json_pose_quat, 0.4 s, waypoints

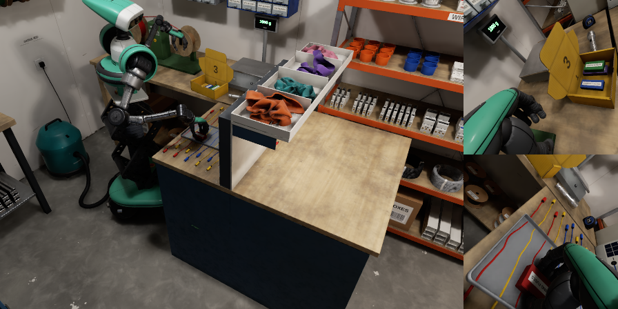R 224 -468 884, 9 -15 -98, 87 50 0, 39, tips 15 18 125, 21 72 126, 4 71 126, -13 69 122, -28 71 109. L 437 217 1100, 7 -2 -100, -91 41 -7, 35, tips 15 -22 124, 21 -71 126, 4 -72 125, -12 -72 121, -27 -74 109. Base. Camera -411 -1876 1982, 40 66 -63, 86 -51 1
{"right": {"position": [0.224, -0.468, 0.884], "rotation": [0.078, 0.499, 0.862, -0.043], "gripper": 0.039, "thumb": [0.015, 0.018, 0.125], "index": [0.021, 0.072, 0.126], "middle": [0.004, 0.071, 0.126], "ring": [-0.013, 0.069, 0.122], "little": [-0.028, 0.071, 0.109]}, "left": {"position": [0.437, 0.217, 1.100], "rotation": [0.021, -0.544, 0.838, -0.028], "gripper": 0.035, "thumb": [0.015, -0.022, 0.124], "index": [0.021, -0.071, 0.126], "middle": [0.004, -0.072, 0.125], "ring": [-0.012, -0.072, 0.121], "little": [-0.027, -0.074, 0.109]}, "base": [0.000, 0.000, 0.000]}

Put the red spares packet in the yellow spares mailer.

{"right": {"position": [0.224, -0.468, 0.888], "gripper": 0.023, "thumb": [0.016, 0.032, 0.123], "index": [0.021, 0.065, 0.125], "middle": [0.004, 0.069, 0.125], "ring": [-0.012, 0.067, 0.121], "little": [-0.028, 0.069, 0.109]}, "left": {"middle": [0.004, -0.071, 0.125], "ring": [-0.012, -0.072, 0.122], "little": [-0.028, -0.073, 0.109]}}
